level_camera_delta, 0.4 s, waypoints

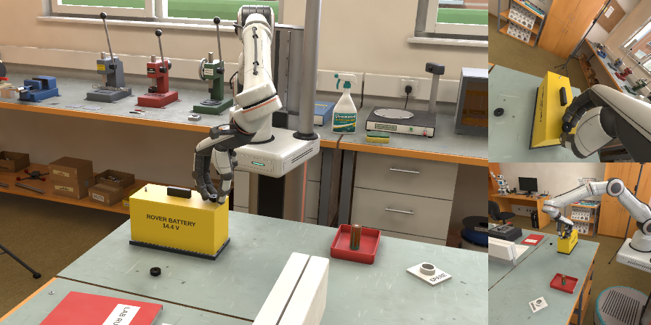R -61 529 1263, 1 100 0, -65 1 76, 22, tips 21 45 176, 35 89 177, 9 88 177, -15 61 79, -31 59 72. Base. Camera 686, 1 33 94, 100 -2 0

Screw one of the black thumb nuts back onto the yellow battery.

R500498502499404502502t500498501i499501501m500501501r501500504l500498505 B500500500
